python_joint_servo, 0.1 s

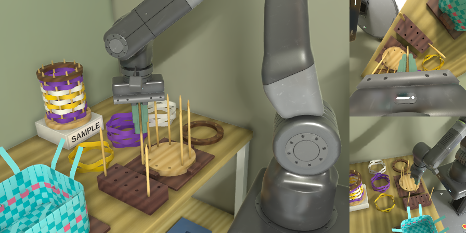R joints -13 19 108 1 52 67, 419 17 165, 1 2 -100, 82 57 2, 5. Torso joints 462. Camera -23 680 613, 41 -78 -47, -89 -45 -4
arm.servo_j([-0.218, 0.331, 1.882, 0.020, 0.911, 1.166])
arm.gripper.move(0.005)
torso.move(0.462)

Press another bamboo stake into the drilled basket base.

arm.servo_j([-0.094, 0.376, 1.831, 0.002, 0.925, 1.052])
arm.gripper.move(0.000)
